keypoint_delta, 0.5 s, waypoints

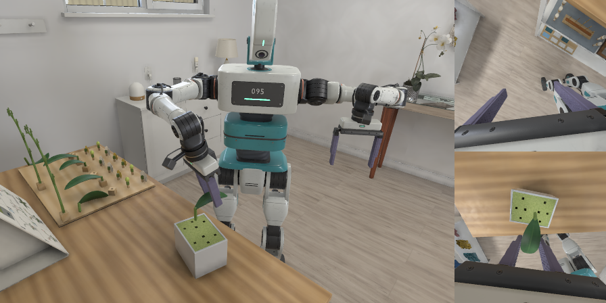R -33 509 737, 25 95 17, -56 0 83, 45. L 469 495 960, 0 100 0, -99 0 11, 128. Base. Camera 713, 1 43 90, 100 -2 0

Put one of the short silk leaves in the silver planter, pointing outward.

R554520476470499442557500454 L500500500 B500500500
